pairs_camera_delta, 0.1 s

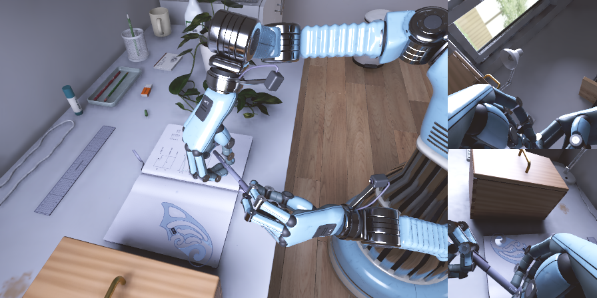R -1 32 588, 48 49 73, -71 70 0, 6, tips 16 75 126, 25 97 127, 6 97 127, -9 62 59, -22 62 52. L 62 76 543, -65 -55 53, 73 -26 63, 0, tips 16 -85 124, 26 -93 128, 6 -94 128, -9 -63 65, -21 -61 57. Camera 1317, -4 -69 -73

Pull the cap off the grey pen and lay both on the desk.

R: position x=+0 y=+0 z=+0 grip=-6 thumb thumb_x=+1 thumb_y=+13 thumb_z=-5 index index_x=-1 index_y=-8 index_z=-3 middle middle_x=+0 middle_y=-8 middle_z=-3 ring ring_x=-1 ring_y=+2 ring_z=-1 little little_x=+1 little_y=+0 little_z=+0 | L: position x=+0 y=+0 z=+0 grip=+1 thumb thumb_x=+0 thumb_y=+0 thumb_z=+0 index index_x=-1 index_y=+2 index_z=+0 middle middle_x=+0 middle_y=+1 middle_z=-1 ring ring_x=+0 ring_y=+0 ring_z=+0 little little_x=+1 little_y=+0 little_z=+0
